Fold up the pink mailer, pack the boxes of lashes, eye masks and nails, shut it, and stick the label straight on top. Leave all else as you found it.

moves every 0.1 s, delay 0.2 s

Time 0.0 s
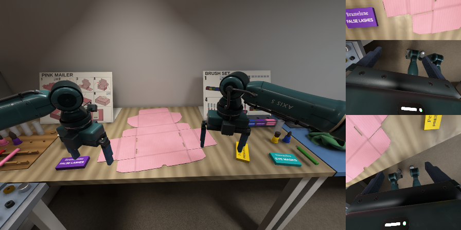C530 R540584339500600500598500480110e595540289 L436589329500600500598500481110e377545285 E511530

hold
B504499505
B514497517
B527495533
B539494548
B548493559
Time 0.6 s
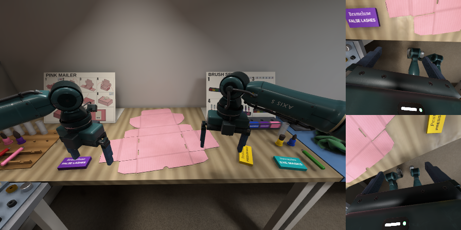C530 R540584340500600500598500480110e596540287 L436589329500600500598500481110e378545285 E511530

B552492565
B554492567
B551493563
B545494556
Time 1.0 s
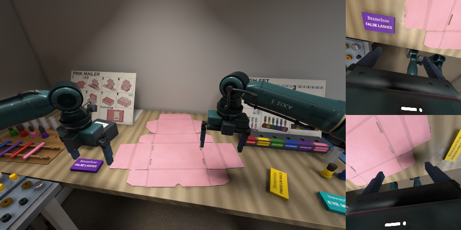C530 R540584339500600500598500480110e596540284 L436589329500600500598500481110e378544285 E511530

B535495545
B524496531
B511498514
hold
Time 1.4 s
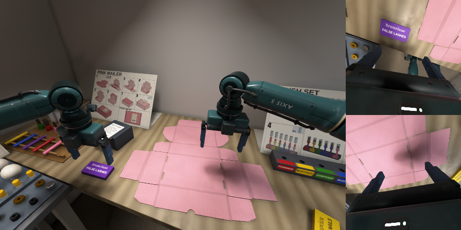C530 R540585339500600500598500480110e595540286 L436589329500600500598500481110e378544284 E511530

hold
hold
hold
hold
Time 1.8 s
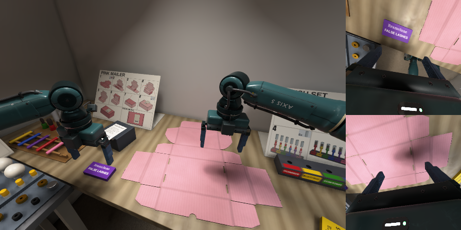C530 R540584339500600500598500480110e595540289 L436589329500600500598500481110e377545285 E511530

hold
E496505
E480522
E461541
E453549
E464538
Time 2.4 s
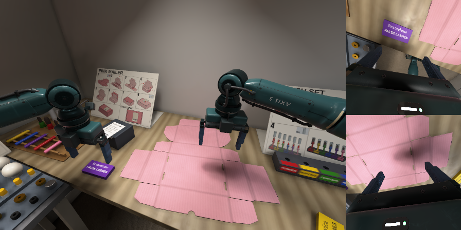C531 R538584340500600500598500482110e594540292 L433588327500600500599500483110e376544282 E510532

hold
hold
hold
hold
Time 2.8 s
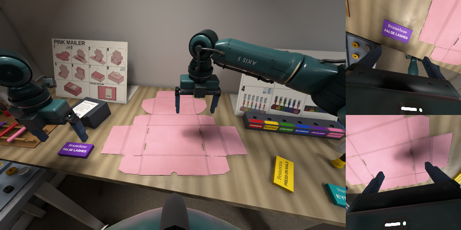C541 R519580346500600500600500498110e582536307 L418585317500600500600500499110e369540262 E500541

hold
hold
R512504508500500500460 L510503517500500500460
R525508515500500500460 L519506533500500500460
R531511519500500500460 L524507540500500500460
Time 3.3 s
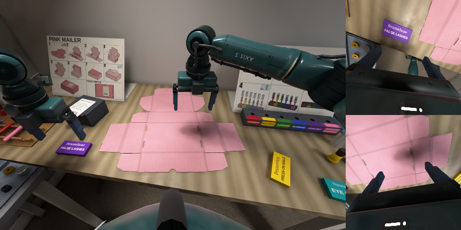C542 R518580347500600500600500499110e582536308 L418584317500600500600500500110e369540261 E500542

R530510518500500500460 L523506539500500500460
R528509517500499500460 L522506538501500500460
R528509518500499500460 L523507539501500500460
R529509519500500499460e505501498 L523507539500500500460e528499533
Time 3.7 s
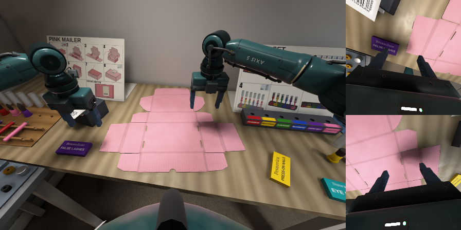C542 R531584355500600500600500499078e587538306 L428587334500600499600500500074e377541278 E500542

R529510518500500499460e506502497 L522507539500500500460
R527513516501500500460e506507497 L522506539501500500460e517500516
R524518515501500500460 L523507538501500500460e533502527
R518525511500500500462 L521515535500500501466e535505525
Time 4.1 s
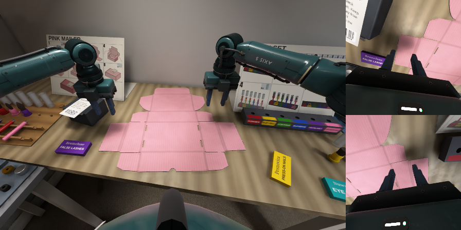C542 R544588363500600500600500500042e590539305 L438590351500600499600500500038e390541292 E500542

R512531507 L517525530
R505532503 L510533520
R501530501 L504539509
R500523500 L501533503
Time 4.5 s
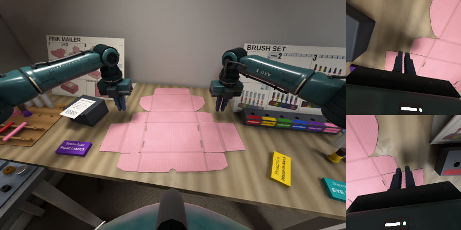C542 R551600367500600500600500500006e592545304 L446598365500600499600500500002e404543303 E500542

R500515500 L500523500
R500512500 L500516500
R499512499 L499514500
R499508499 L500510500
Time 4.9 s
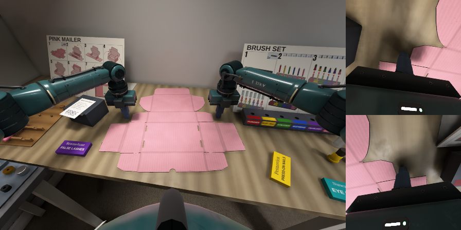C542 R551610367500600500600500500000e591550304 L446612366500600499600500500000e407550304 E500542

hold
hold
R494504500499499500500 L505506500500499500500
R488502499 L511502499
R485501499 L515502499
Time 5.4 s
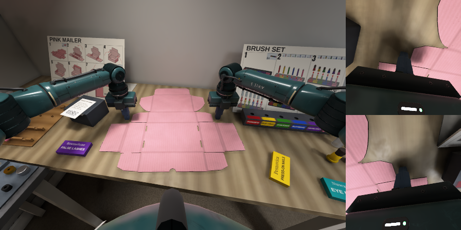C542 R551611368500600501600500500000e591551304 L446612367500600500600500500000e408551305 E500542

R489501500 L512501500
R493501500 L509501500
R495499500 L507500500
R495495500 L507495500500501498500
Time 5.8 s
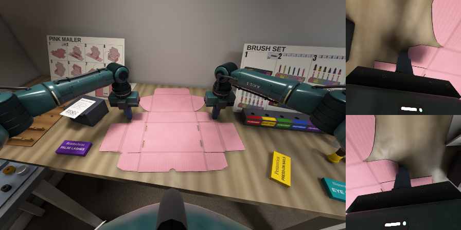C542 R548610367501600500600499500000e589550305 L450612366499600500600501501000e409551305 E500542

R494490500 L508490500
R492484500 L509484499
R489480500 L511480499e502489502
R486480499 L514480500e505489503
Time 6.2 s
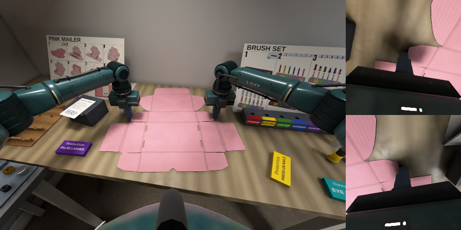C542 R548609367502600500600498500000e589549305 L450610366498600500600502501000e409550305 E500542

R486484499 L514483500e505490503
R498498500 L502498500e498499499
R511514500 L489514500
R511522500 L488523500
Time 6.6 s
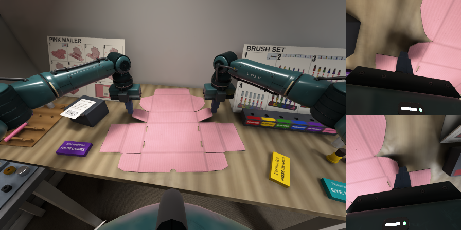C542 R545600367501600500600499500000e588546306 L453602366499600500600501501000e411545306 E500542

R505522499 L495523500
R497514500 L503514500
R493504500 L507503500
R492493500 L508493500
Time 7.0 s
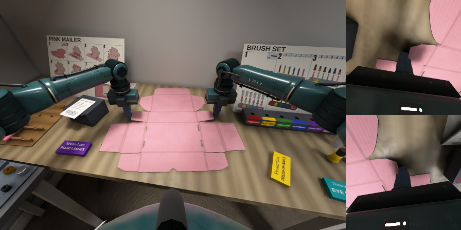C542 R548608367500600500600500501000e590549305 L450610366500600500600500500000e408550305 E500542

R490486500 L510486500
R487482500 L513482499
R484482499 L516482499
R482484499 L518484499
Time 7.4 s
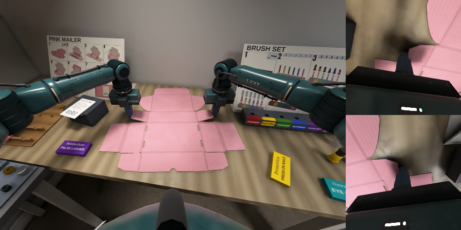C542 R546606367501600500600499500000e588549305 L451608366499600500600501501000e410549305 E500542

R480485499 L520486499
R478488500 L521488499
R477492500 L522491500e515494506
R478496500500500502500 L522496500500500498500e513496505
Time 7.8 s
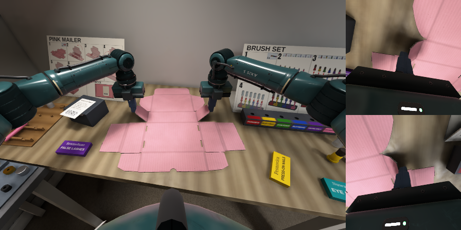C542 R540598367500600500600500500000e585545307 L458600366500600500600500501000e413546307 E500542

R479501499500500504500 L522501500500500496500e510501503
R480508499500500507500 L520508500500500493500e504507501
R481513500500500508500 L519513500500500491500
R484517500500500508500 L515517500500500492500
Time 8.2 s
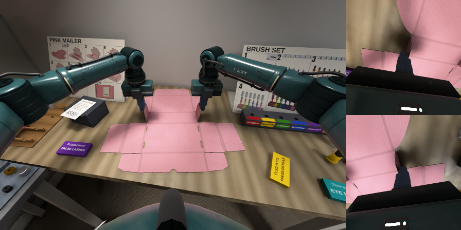C542 R531598367497600500600503500000e580545309 L467599366503600500600497501000e419546309 E500542

R486519500500500508500 L514519500500500493500
R490521500500500507500e501511498 L510520500500500493500
R493518500500500506500e502509498 L507519500500500493500
R497511500500500504500 L503512500
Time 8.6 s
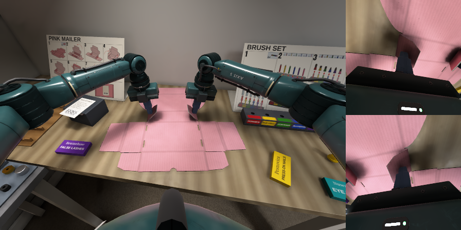C542 R523603367485599500599515500000e579550309 L475604366515599500599485501000e419549309 E500542

R499506500 L501505500
L500501501
R501498499 L500498500
R503484493500500498500 L497484494500500502500
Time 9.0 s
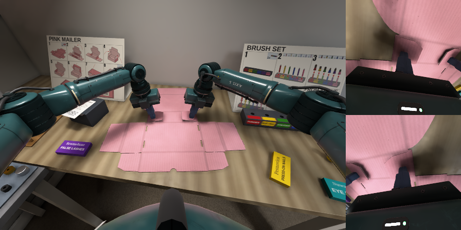C542 R521608367479598500598521501000e579553308 L476610366521598500598479501000e419553308 E500542

R507470485500500496500 L494470485500500504500
R510472474500500496500 L490473473500500504500
R514485465500500496500 L485485465500500504500
R517495461499500496500 L482495461500500504500
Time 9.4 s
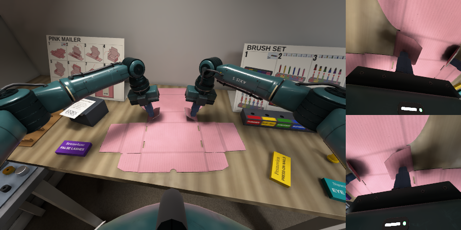C542 R523602364482598500598518501000e583549307 L475603363518598500598482501000e416550308 E500542

R520499460499500496500 L481499460499500504500e470496484
R523501461499500496500 L478502461499500504500e470496482
R525502463499500496500 L475502463499500504500e472498481
R526503463499500496500 L474503463499500504500e472498479
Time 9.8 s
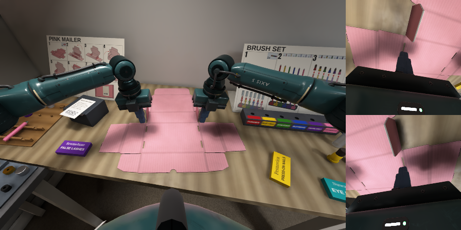C542 R530598347488599501599512500000e596547301 L468599346512599501599488501000e402548301 E500542

R527502464499500496500 L474503464499500504500
R527502464499500496500 L473502464499500505500
R526504464500500496500 L474504464499500505500
R522513467500500496500 L478513467
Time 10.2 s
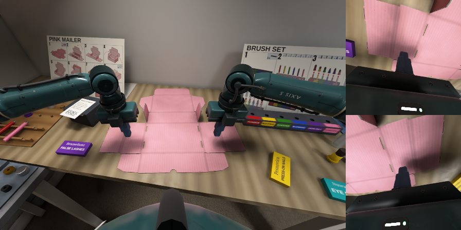C542 R541599331494600500600506500000e609547292 L457600330506600501600494501000e390547292 E500542

R517522472499500497500 L483522472500500502500
R509523482 L491524482
R503520491 L497521491499500501500
R501516497 L499516497
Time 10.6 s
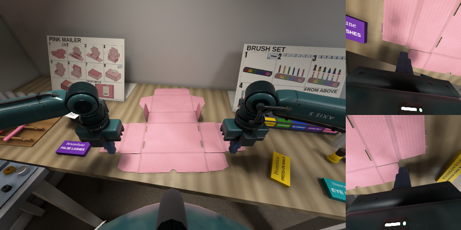C542 R551604317500600501600500500000e618548282 L447605316501600501600499501000e381548282 E500542

R500511499 L500511499
R500505500 L501505500
R500502500
hold
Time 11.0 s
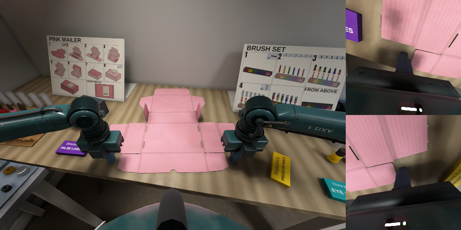C542 R551611314500600500600500500000e618551281 L446612313500600500600500501000e380551281 E500542

hold
R495502500 L507503499
R490501499500499500500 L513502498
R488501499 L515501498
R490501500 L512501498
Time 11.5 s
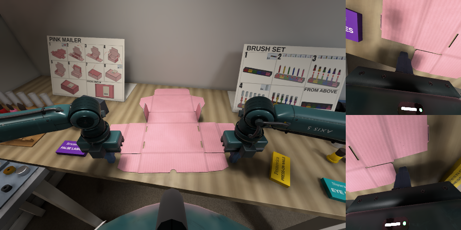C542 R551611314500600500600500500000e618551281 L447612313499600500600501501000e381551282 E500542

L507501499
R495500500 L505500500
R495495500 L505495500
R494490500 L505490500
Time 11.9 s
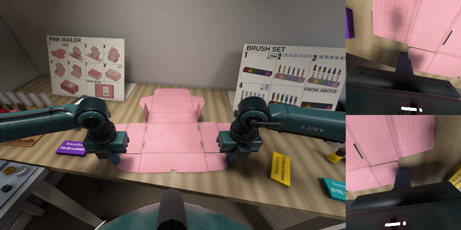C542 R548611314501600500600499501000e616551284 L451612313499600500600501501000e383552285 E500542

R492484500e498491504 L507484500e501491503
R490481500 L509481500
R488481500 L513481500
R488484500 L513484499
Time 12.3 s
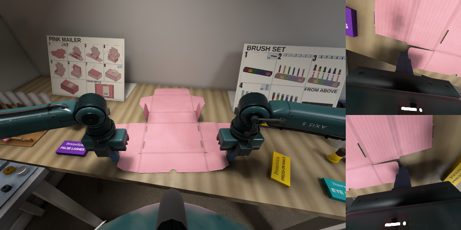C542 R548607314502600500600498500000e616549284 L451608313498600500600502501000e383550285 E500542

R499498500 L501498500
R512513500 L488513500
R512522500 L488522500
R505522500 L495522500
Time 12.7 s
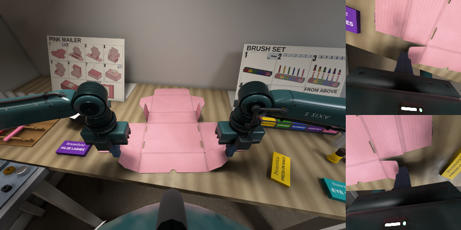C542 R546601314501600500600499501000e615547286 L453602313499600500600501501000e384548287 E500542

R497515501 L502515500
R493503501 L507504500
R492493500 L508493500
R491486500 L509485500
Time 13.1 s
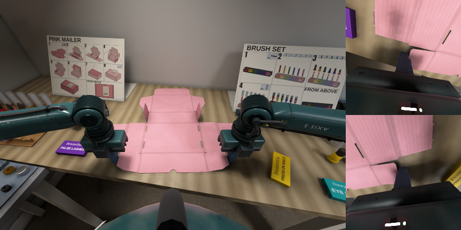C542 R548610314500600500600500501000e617550283 L451611313500600499600500501000e382551284 E500542

R488483499 L512482500
R486482499 L514483500
R483484499 L517484500
R481485499 L519485500e513492514
